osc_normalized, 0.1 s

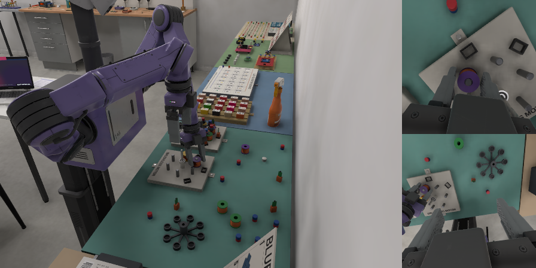R 390 -130 309, 0 0 -100, 0 -100 0, 94. L 373 76 42, 20 -19 -96, -71 -70 0, 44. Base. Camera 638 -798 732, -23 82 -53, 96 27 -1

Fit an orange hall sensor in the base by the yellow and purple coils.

[0.000, 0.000, 0.000, 0.000, 0.000, 0.000, -1.00, 0.007, 0.000, 0.081, 0.002, -0.002, 0.008, 0.07, 0.000, 0.000, 0.000]
